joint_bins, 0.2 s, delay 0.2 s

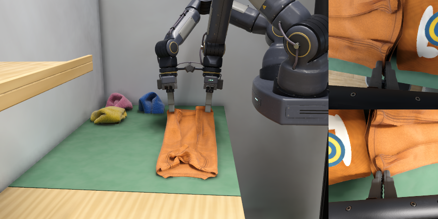R joints 7 63 30 92 -50 49 -130, 474 -31 871, -9 18 -98, 0 98 18, 3. L joints -42 60 1 109 -46 38 84, 340 -29 871, 9 18 -98, 0 -98 -18, 4. Torso joints 585. Base. Camera 345 1224 1192, 12 -96 -25, -99 -12 -2

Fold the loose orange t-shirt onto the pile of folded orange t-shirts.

140 123 131 132 130 127 117 13 124 135 133 113 135 140 124 15 128 128 128 128
